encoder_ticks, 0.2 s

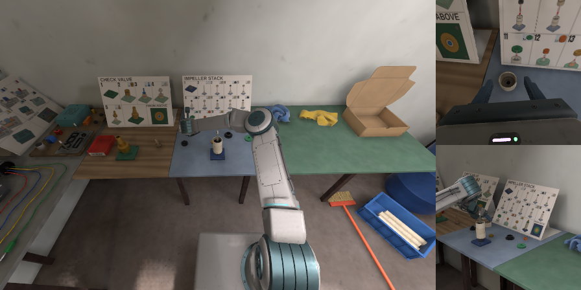R joints 4 74 59 81 56 -47 89, 749 328 862, 73 16 -66, 22 -97 1, 68. Torso joints 514. Camera 3 151 1525, 67 1 -74, 1 -100 0
2091,2888,2723,2974,2689,1510,3059,68,514

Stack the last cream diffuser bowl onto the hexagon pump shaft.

2089,2907,2729,2956,2679,1514,3049,68,514
